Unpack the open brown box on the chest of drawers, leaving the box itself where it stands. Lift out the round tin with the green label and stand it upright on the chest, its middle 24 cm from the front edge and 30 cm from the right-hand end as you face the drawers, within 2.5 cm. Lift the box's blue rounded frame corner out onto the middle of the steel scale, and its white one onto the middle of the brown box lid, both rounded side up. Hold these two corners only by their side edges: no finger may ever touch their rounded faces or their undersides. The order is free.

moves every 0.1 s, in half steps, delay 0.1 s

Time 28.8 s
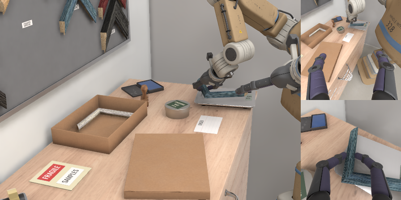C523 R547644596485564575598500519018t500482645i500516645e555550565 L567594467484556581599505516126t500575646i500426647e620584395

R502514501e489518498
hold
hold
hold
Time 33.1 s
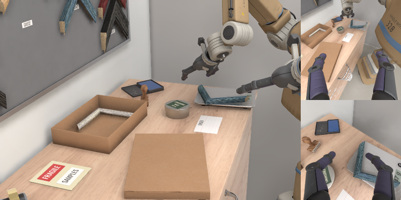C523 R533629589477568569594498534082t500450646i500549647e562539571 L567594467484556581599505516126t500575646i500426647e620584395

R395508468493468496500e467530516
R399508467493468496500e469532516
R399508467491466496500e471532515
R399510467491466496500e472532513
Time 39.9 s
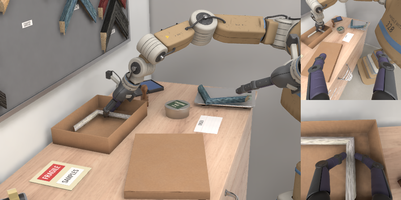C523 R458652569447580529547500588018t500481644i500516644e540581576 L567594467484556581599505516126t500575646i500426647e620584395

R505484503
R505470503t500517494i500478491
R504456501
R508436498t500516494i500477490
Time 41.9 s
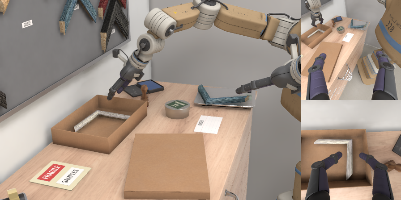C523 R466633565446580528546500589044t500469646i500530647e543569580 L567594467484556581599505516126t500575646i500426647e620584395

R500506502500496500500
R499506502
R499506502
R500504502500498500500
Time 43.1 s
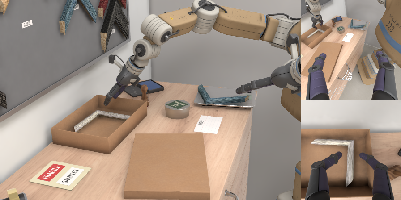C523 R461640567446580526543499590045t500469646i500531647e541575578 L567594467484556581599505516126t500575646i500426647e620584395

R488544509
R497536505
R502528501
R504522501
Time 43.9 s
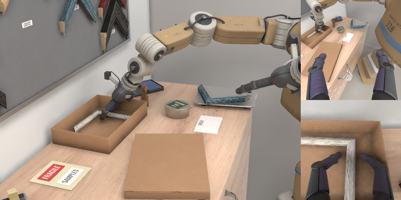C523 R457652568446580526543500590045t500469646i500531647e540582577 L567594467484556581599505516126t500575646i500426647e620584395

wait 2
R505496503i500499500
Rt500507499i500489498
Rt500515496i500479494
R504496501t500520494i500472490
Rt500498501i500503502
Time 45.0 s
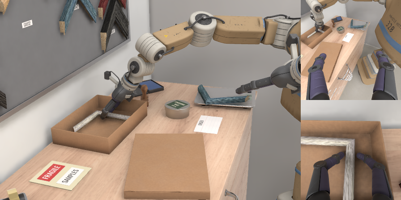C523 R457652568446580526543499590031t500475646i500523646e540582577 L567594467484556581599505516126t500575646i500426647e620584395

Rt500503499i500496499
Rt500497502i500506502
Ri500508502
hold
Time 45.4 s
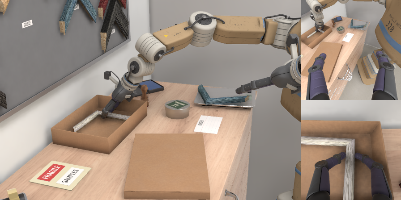C523 R457652568446580526543500590025t500478646i500520646e540582577 L567594467484556581599505516126t500575646i500426647e620584395

Rt500506500i500496500
hold
Rt500507500
Rt500502499i500499499
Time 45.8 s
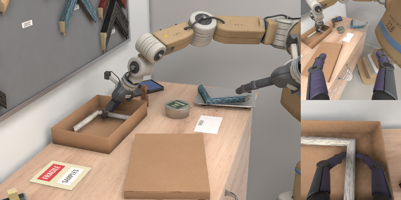C523 R457652568446580526543500590022t500481647i500520647e540582577 L567594467484556581599505516126t500575646i500426647e620584395

Rt500508497i500489496
Rt500514494i500478491
Rt500518491i500472487
Rt500518492i500473488
Rt500518492
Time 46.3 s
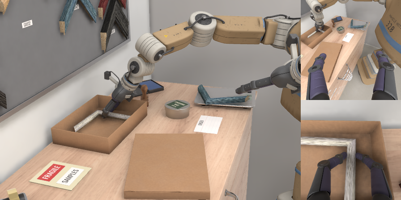C523 R457652568446580526543499590018t500484646i500518646e540582577 L567594467484556581599505516126t500575646i500426647e620584395

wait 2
R504488501
R502478501
R503470503
R503464503
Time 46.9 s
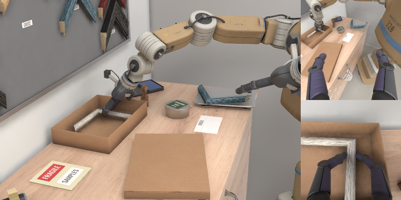C523 R457650568446580526543500590018t500484646i500518646e540580577 L567594467484556581599505516126t500575646i500426647e620584395

R505448503
R504434501
R505430503
R505432503
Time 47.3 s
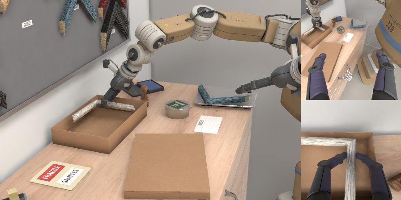C523 R457639568446580526543500590018t500484646i500518646e542574576 L567594467484556581599505516126t500575646i500426647e620584395

R504448501
R504466501
hold
R507494502
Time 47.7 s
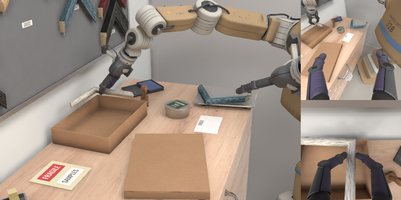C523 R457629568446580526543500590018t500484646i500518646e543571573 L567594467484556581599505516126t500575646i500426647e620584395

hold
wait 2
R505498503
R508498498498498500500
R514498488498496500500
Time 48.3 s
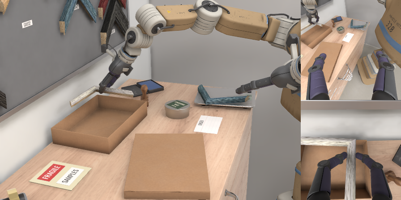C523 R457629568446580526543500590018t500484646i500518646e543570574 L567594467484556581599505516126t500575646i500426647e620584395

R526498471500492500500
R539498449500484500500
R549498430500478500500
R556498416500476500500
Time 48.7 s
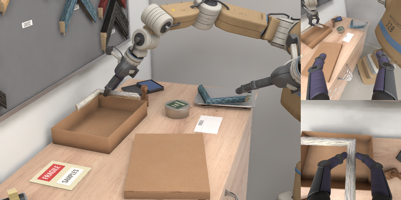C523 R463629558443580520533500594018t500484646i500518646e543567578 L567594467484556581599505516126t500575646i500426647e620584395

R560500407500474500500
R559498405500472498500
R560498407500472498500e511482470
R560498407500472498500e513482468
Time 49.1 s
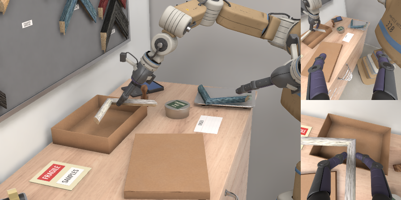C523 R475629537440580509513499599018t500484646i500518646e545564575 L567594467484556581599505516126t500575646i500426647e620584395

R561498405498472500500e511486462
R560498407498474500500e510494458
R560502407500472498500
R558504410500472498500
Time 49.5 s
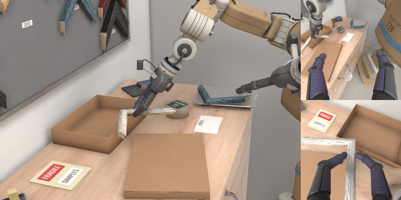C523 R488630516440580496493500600018t500484646i500518646e548561567 L567594467484556581599505516126t500575646i500426647e620584395

R552518417500474500500
R542540434498480500500
R528554456498486499500
R513554485
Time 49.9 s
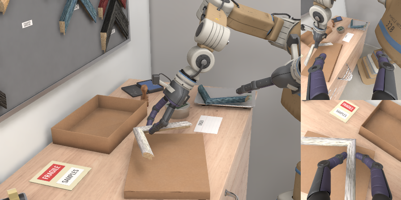C523 R497636501441580487479500598018t500484646i500518646e549563561 L567594467484556581599505516126t500575646i500426647e620584395

R504544501
R503534503
R503520503
R501506504
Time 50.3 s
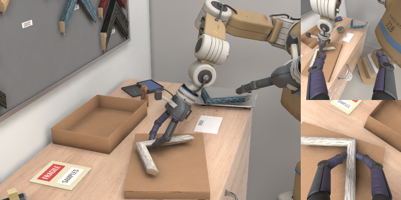C523 R497646500442580486477500597018t500484646i500518646e547570559 L567594467484556581599505516126t500575646i500426647e620584395

R501500504
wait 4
R501496504
hold
R500496502
hold
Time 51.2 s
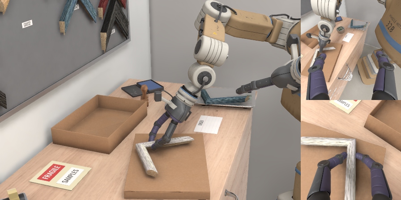C523 R497646500442580486477500597018t500484646i500518646e547570559 L567594467484556581599505516126t500575646i500426647e620584395

hold
R501498504
R501500504
R503502503
R503502503
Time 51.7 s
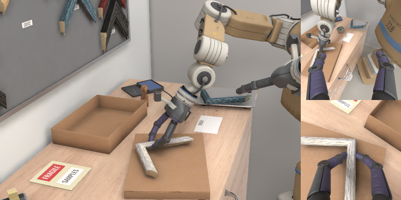C523 R497646500442580486477500597018t500484646i500518646e547570559 L567594467484556581599505516126t500575646i500426647e620584395

R503504503
R501504504
R500502502
R500502502
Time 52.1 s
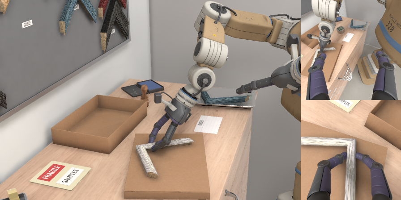C523 R497647500442580486477500597018t500484646i500518646e547571559 L567594467484556581599505516126t500575646i500426647e620584395

R503504503
R503498503
hold
R500498502
hold
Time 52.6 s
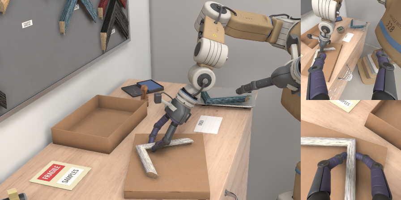C523 R497647500442580486477500597018t500484646i500518646e547571559 L567594467484556581599505516126t500575646i500426647e620584395

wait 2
Rt500510496i500484494
Rt500501500i500498500
Rt500498500i500502500
Rt500496500i500504500
Rt500490500i500509500
Rt500487500i500511500
Rt500487500i500511500
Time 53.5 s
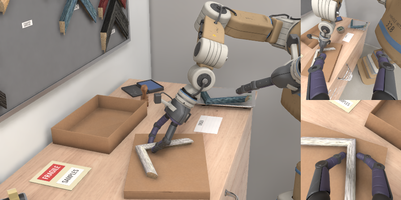C523 R497647500442580486477500597035t500474646i500526646e547571559 L567594467484556581599505516126t500575646i500426647e620584395

Rt500491500i500509500
Rt500499500i500507500
Rt500503500
Rt500504500i500503500
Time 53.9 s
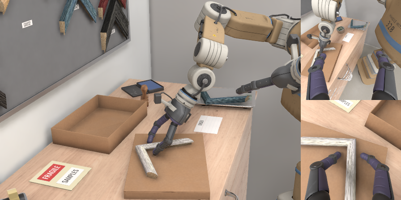C523 R497647500442580486477500597049t500468646i500534646e547571559 L567594467484556581599505516126t500575646i500426647e620584395

Rt500501500i500499500
Rt500508498i500486498
R503494503t500515496i500475494
R503484503t500518495i500472492
R503470503t500494502i500507502
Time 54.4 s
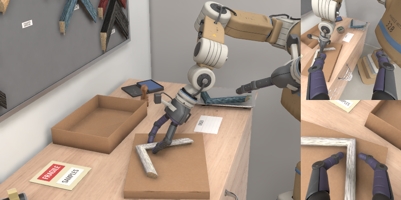C523 R497647500442580486477500597021t500480643i500518643e547570559 L567594467484556581599505516126t500575646i500426647e620584395

R505454503t500487504i500517506
R505462503i500517505
R505482503t500496501
Ri500501500
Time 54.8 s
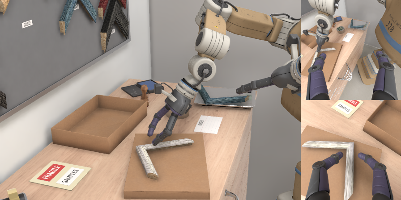C523 R497640500442580486477500597042t500470646i500529647e548567560 L567594467484556581599505516126t500575646i500426647e620584395

hold
hold
R505490503
R507482504
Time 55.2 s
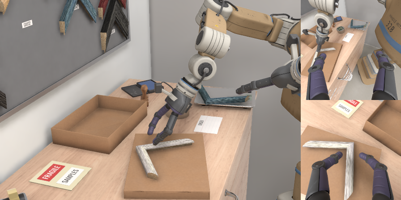C523 R498639500442580486477500597043t500470646i500529647e548566560 L567594467484556581599505516126t500575646i500426647e620584395

R514464507
R523444509
R527430508e518456506
R527426510e528442506
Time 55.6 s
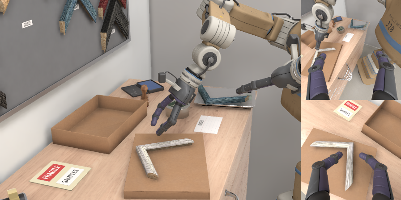C523 R501629501441580486477501597042t500470646i500529647e550559562 L567594467484556581599505516126t500575646i500426647e620584395

R523440509e529448501
R516458506e522464499
R509480504e512484497
hold
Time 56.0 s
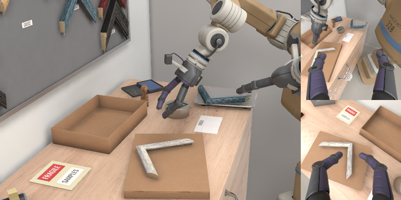C523 R505620502442580486477500597042t500470646i500529647e555550563 L567594467484556581599505516126t500575646i500426647e620584395

hold
hold
hold
hold
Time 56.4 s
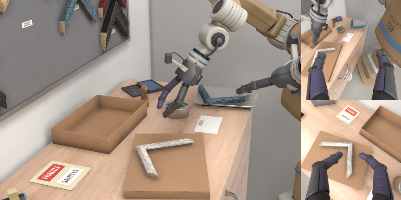C523 R505620502442580486477500597042t500470646i500529647e555550563 L567594467484556581599505516126t500575646i500426647e620584395

hold
hold
hold
hold
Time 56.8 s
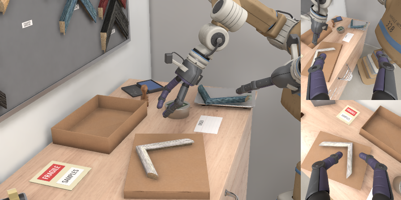C523 R505620502442580486477500597042t500470646i500529647e555550563 L567594467484556581599505516126t500575646i500426647e620584395

done
